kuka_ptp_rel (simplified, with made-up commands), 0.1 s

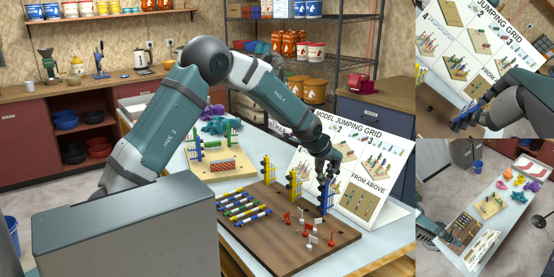R joints 84 36 96 11 5, 141 -628 165, 5 0 -100, 3 -100 0, 4, tips 15 32 124, 17 57 126, 7 45 63. Torso joints 703. Base. Camera -512 63 684, 84 -40 -37, -45 -89 -7

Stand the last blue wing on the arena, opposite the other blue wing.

PTP_REL {A1 1.02, A2 -1.88, A3 -0.31, A4 2.12, A5 -0.04}
GRIP(0.0)
